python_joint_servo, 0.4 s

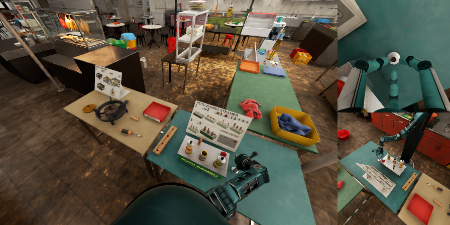R joints 62 30 58 43 -65 97, 397 -448 74, 14 -19 -97, -99 -11 -12, 30, tips 0 -23 152, 20 12 152, -20 12 152. Torso joints 734. Base. Camera 111 4 870, 69 4 -72, 6 -100 0
arm.servo_j([1.088, 0.530, 1.016, 0.754, -1.128, 1.693])
arm.gripper.move(0.030)
arm.move_thumb(0.000, -0.023, 0.152)
arm.move_index(0.020, 0.012, 0.152)
arm.move_middle(-0.020, 0.012, 0.152)
torso.move(0.734)
base.move(0.000, 0.000, 0.000)

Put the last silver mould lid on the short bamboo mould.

arm.servo_j([1.088, 0.542, 0.961, 0.769, -1.096, 1.659])
arm.move_thumb(0.000, -0.024, 0.152)
